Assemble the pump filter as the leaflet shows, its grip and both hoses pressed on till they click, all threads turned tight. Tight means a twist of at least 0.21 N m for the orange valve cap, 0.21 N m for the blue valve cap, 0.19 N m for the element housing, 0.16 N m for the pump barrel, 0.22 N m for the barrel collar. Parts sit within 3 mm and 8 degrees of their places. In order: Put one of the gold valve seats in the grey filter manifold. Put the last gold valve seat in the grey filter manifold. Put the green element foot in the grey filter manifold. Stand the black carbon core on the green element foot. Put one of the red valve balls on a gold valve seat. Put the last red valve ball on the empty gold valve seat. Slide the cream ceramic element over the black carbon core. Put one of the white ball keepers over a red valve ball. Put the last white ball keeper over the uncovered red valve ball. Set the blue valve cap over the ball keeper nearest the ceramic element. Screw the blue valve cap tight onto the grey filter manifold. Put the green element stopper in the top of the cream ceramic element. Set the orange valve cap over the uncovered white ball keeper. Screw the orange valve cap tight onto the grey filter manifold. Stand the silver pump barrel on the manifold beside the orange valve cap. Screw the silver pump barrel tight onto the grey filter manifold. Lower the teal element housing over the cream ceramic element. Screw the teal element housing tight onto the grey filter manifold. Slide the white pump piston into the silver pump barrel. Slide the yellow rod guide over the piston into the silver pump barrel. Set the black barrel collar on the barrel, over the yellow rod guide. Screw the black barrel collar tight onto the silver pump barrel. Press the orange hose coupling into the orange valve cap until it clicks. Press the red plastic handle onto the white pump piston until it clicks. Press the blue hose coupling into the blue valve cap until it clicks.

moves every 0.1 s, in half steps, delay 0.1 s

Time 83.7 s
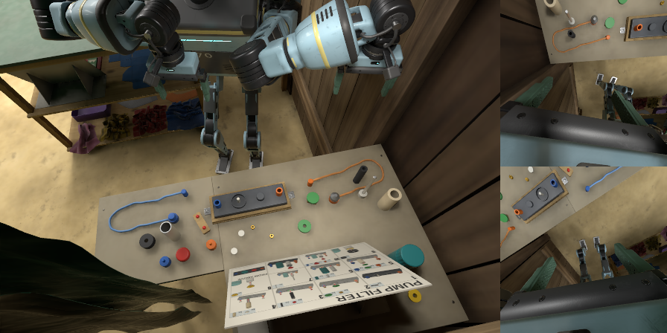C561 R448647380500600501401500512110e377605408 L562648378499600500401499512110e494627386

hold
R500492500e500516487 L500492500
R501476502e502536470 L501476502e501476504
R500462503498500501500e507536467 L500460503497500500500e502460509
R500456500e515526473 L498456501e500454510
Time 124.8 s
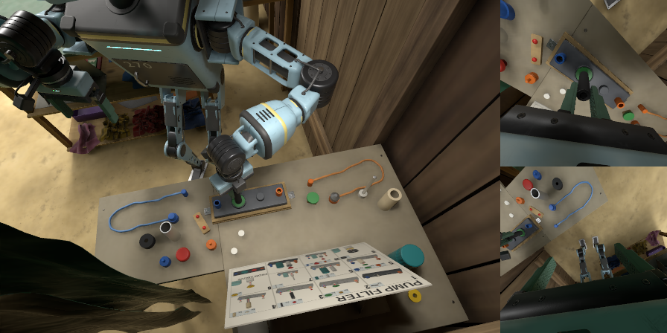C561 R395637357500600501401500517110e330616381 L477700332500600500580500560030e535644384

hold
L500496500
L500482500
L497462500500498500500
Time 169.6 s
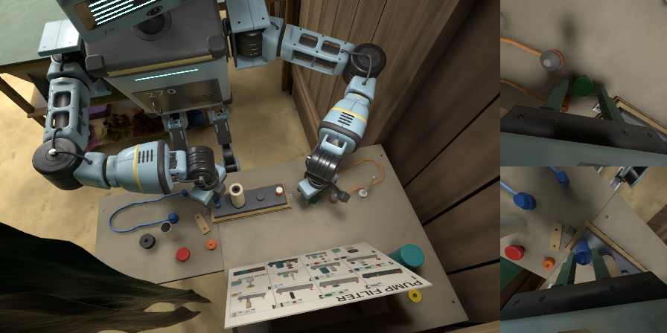C561 R461707331500600500548500588029e384641327 L538722336500600500415500448056e570649404

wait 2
R502502499
R503504498
R502510499500498500500
R502514499501498502500
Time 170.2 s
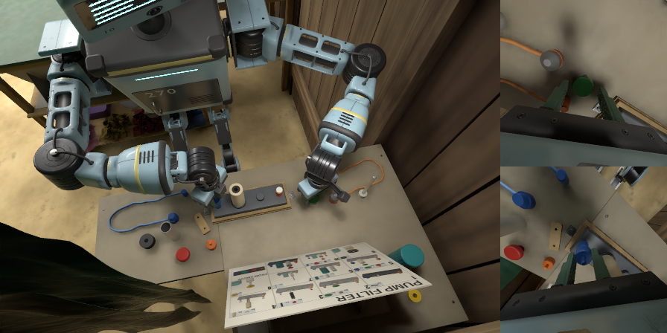C561 R461708330500600500548500588029e384641327 L538722336500600500415500448056e570649404

R502512499505500506500
R503508500507500512500
R503506500506500511500
R500506500
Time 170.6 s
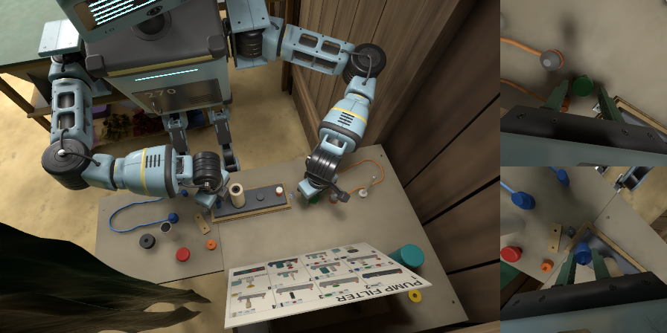C561 R462710330494600503547500588029e387643327 L538722336500600500415500448056e570649404

R497504500
hold
R496504501499500498500
R496506501498500497500
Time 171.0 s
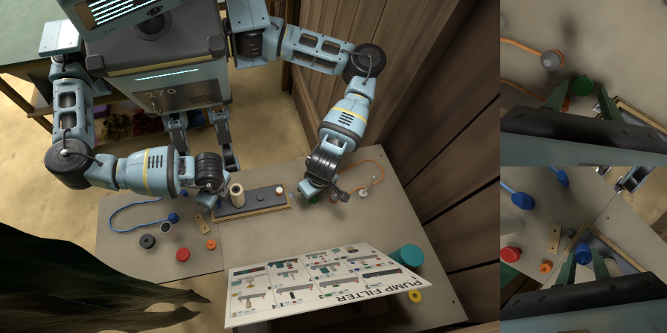C561 R461710330494600504547500588029e388643328 L538722336500600500415500448056e570649404

R497504500495500491500
R500502500494500489500
R502504499497500492500
R502508499
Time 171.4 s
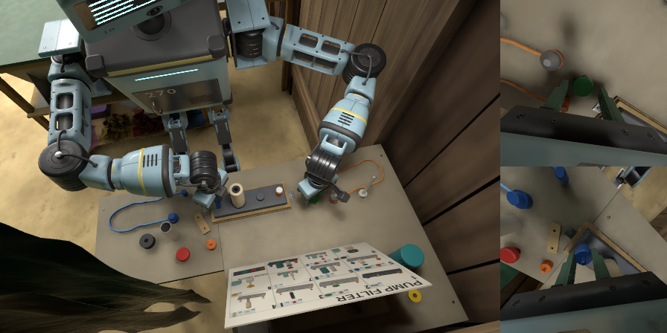C561 R461711331500600500547500588029e385644327 L538722336500600500415500448056e570649404

hold
hold
R500504500499548498500e502496499
R500504500499596498500
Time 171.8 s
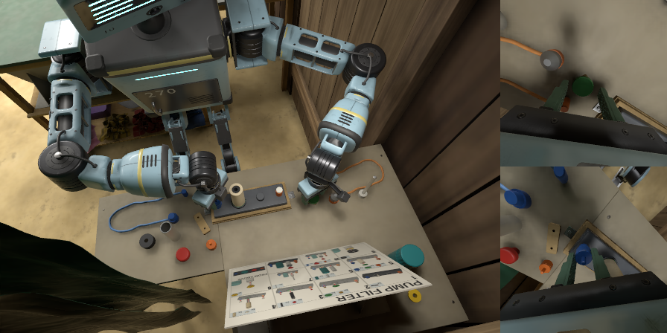C561 R461712330500600501550499586029e385644327 L538722336500600500415500448056e570649404

R500504500500616500500
R500504500500618500500e501502502
R500504500500618500500
R500504500500616500500
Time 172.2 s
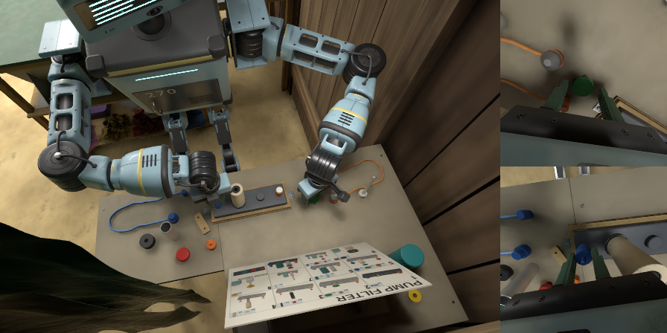C561 R461712330500600500598500519029e384644327 L538722336500600500415500448056e570649404

R500504500499616498500e502504499
R500504500499616498500
R500504500499616498500
R500504500499616498500e498506501
